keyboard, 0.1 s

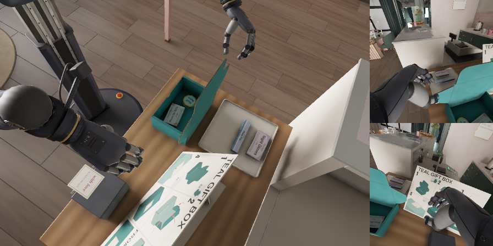R -92 505 186, 26 93 27, 79 -4 -61, 31, tips 15 26 124, 21 70 125, 4 73 125, -12 73 122, -28 75 109. L 203 538 532, -19 81 -55, -88 10 46, 32, tips 15 -23 124, 21 -70 126, 4 -70 125, -13 -71 122, -27 -73 109. Base. Camera 1632, 7 89 45, 100 -8 0

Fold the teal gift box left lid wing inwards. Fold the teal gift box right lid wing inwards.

R> d21 f6 w9 i1 q1 l2 z3 middle 0 -1 0 L> x1
